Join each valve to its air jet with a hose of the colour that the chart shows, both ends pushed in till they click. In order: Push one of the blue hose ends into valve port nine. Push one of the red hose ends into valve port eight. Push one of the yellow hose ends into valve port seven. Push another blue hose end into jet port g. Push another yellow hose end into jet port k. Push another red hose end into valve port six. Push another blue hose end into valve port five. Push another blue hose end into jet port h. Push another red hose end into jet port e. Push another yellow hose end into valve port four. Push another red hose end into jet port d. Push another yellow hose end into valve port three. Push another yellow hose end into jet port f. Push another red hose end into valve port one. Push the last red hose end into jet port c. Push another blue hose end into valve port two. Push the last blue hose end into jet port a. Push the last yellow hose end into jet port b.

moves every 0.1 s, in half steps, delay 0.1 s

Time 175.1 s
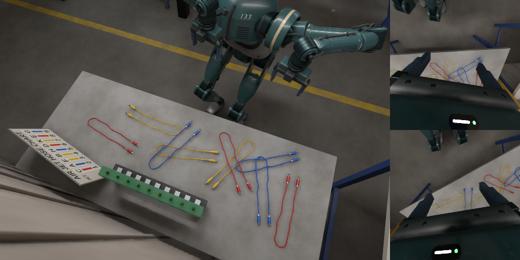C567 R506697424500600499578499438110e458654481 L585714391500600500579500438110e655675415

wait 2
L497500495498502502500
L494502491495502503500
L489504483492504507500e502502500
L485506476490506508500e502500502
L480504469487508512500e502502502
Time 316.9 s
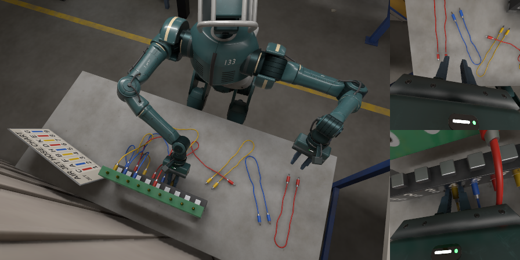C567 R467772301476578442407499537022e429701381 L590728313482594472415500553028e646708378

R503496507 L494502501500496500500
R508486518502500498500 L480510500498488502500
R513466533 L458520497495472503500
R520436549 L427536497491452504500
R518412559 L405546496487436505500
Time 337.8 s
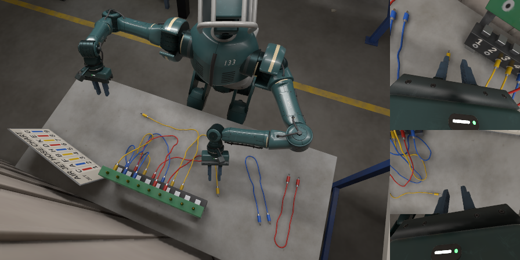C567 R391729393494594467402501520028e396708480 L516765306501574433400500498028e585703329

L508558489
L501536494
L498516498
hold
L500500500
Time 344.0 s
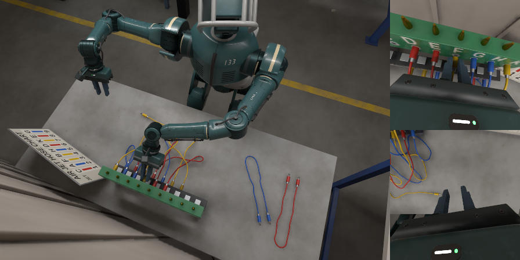C567 R391729393494594467402501520028e396707480 L443749303475573437407500537013e531701342

L493498476495500503500
L491496474
L493496476495500503500
L492496472
L491496467
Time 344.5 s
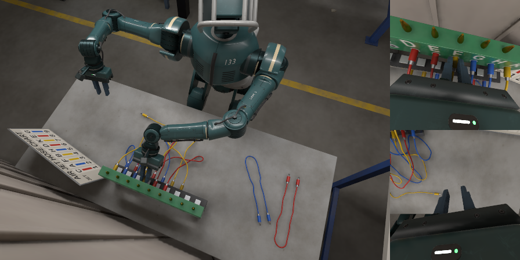C567 R392729393494594467402501520028e396707480 L442749302475573437407500537013e530701342

L487496463
L498504498500500500500
hold
hold
hold
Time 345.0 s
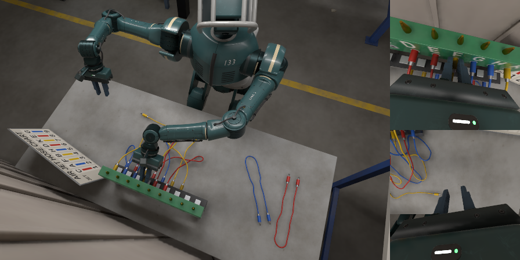C567 R391729393494594467402501520028e396707480 L442749301476574437407501536013e530701342

hold
hold
L499504504
L501504506
hold
hold
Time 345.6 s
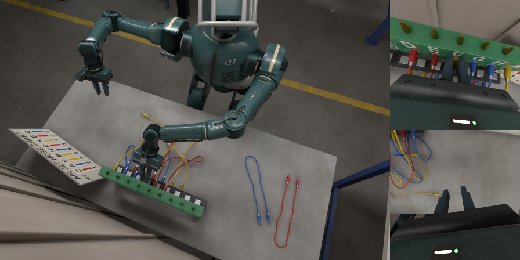C567 R391729393494594467402501520028e396707480 L442749301476573436407501536013e530701342

L500500500500500500500
hold
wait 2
L500500500500500500515
hold
hold
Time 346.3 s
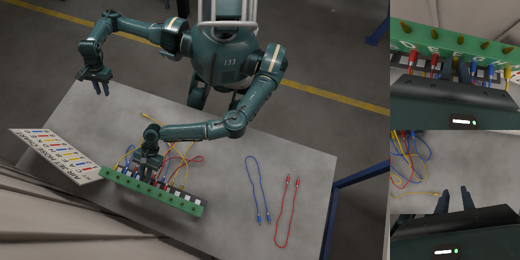C567 R391729393494594467402501520028e396707480 L442749301476573436407501536020e530701342

hold
L502498502
L505492513502500498500
L511484527
L532472542504512499500
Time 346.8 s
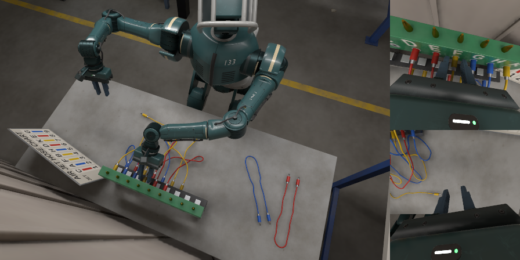C567 R391729393494594467402501520028e396707480 L443748303476574437407501537028e530701342

L557462551507526497500
L586472539511544494500
L606494522515560489500
L615512508515568487500
L616518502515570485500
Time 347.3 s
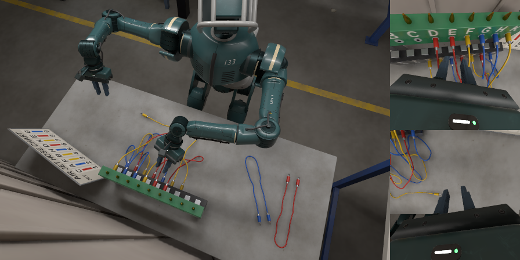C567 R391729393494594467402501520028e396707480 L463742312459579455426501568028e555696331

L618520500514572482500
L619522498510572482500
L620522495507572485500
L622522493505574485500
L622522493502574488500
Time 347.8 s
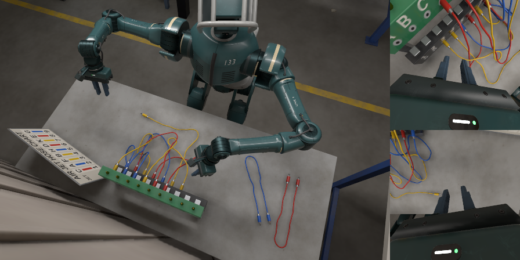C567 R391729393494594467402501520028e396707480 L495747312453588493484500599028e591701330

L624522495500572490500
L624522493500572492500
L624522493501574496500
L624522491502574498500
L626520492504572501500
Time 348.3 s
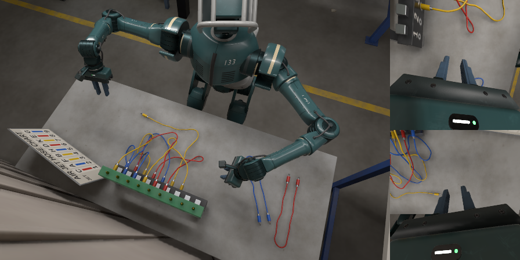C567 R391729393494594467402501520028e396707480 L527752311463590521549500587028e610706337

L626520494505574503500
L626520494507574504500
L628520494512574502500e509502506
L628518492514572503500e504498503
L628520492514572503500
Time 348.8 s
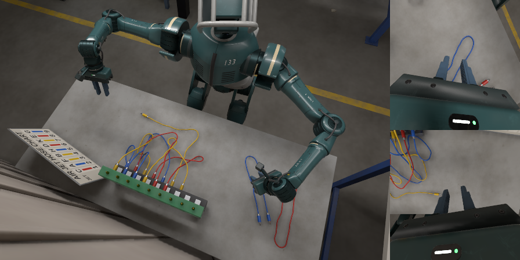C567 R391729393494594467402501520028e396707480 L560756309481586547593499538028e617708342

L630524493514572501500
L630530493515572497500e493488494
L626538492515570495500e491474492
L599550496511554496500e495488497
L563566503507532497500
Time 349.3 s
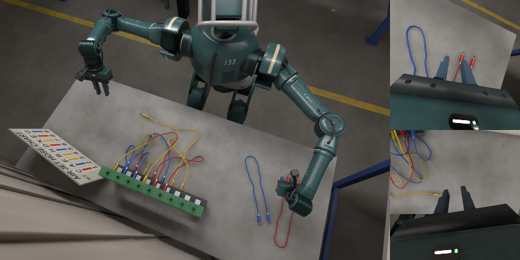C567 R391729393494594467402501520028e397707480 L593765307514579559597501476028e616706341

L531562507503516496500
L511544504
L502522502
hold
hold
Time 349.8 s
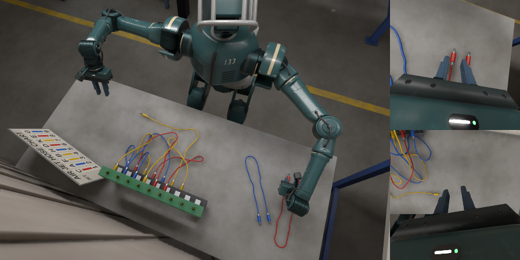C567 R391729393494594467402501520028e397707480 L598776309521578559594500466028e615710341

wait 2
L501506506
L501514513498498502500
L503526517
L503530517498498502500
L503528515
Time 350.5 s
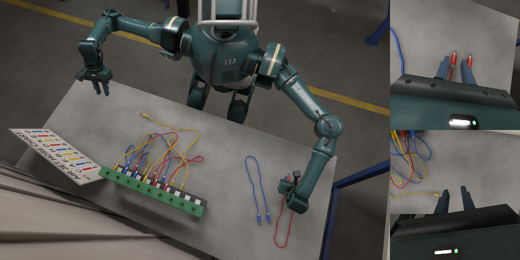C567 R391729393494594467402501520028e397707480 L599779311520579558594500467028e617710342

L502520509
hold
L500502500
hold
hold
L500500500500500500472
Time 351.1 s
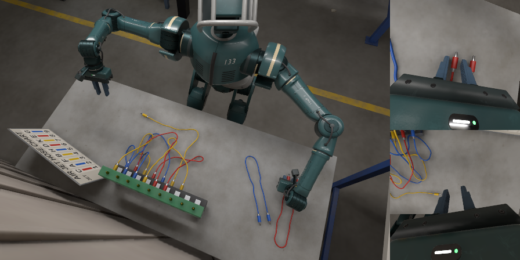C567 R391729393494594467402501520028e397707480 L599783313520579558595500468028e618712343

hold
hold
hold
hold
hold
L498492500500498500500
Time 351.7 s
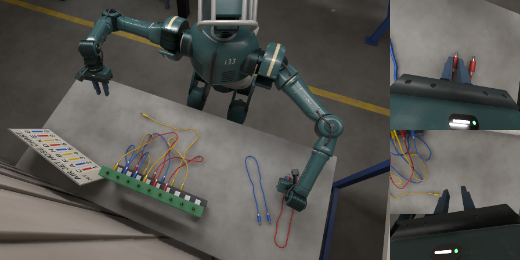C567 R391729393494594467402501520028e397707480 L599783313520579558595500468012e619712343

L495476497498496500500
L488444491496488501500
L479410485495482503500
L475388481495478503500
Re498500500 L474380480496476501500e500450500
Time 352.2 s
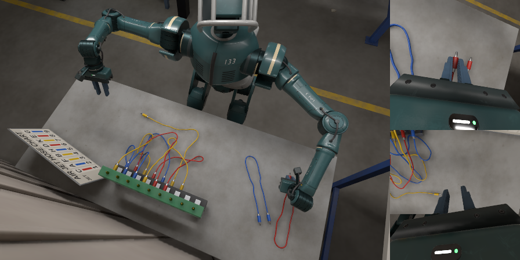C567 R391729393494594467402501520028e397707480 L596769310513581557597500477012e620708344

L474378480494474501500e494428499
L473380482494474501500e487410501
L468380487494468501500e485414503
L458382493494458501500e490424510
L444390505494446501500e500440518
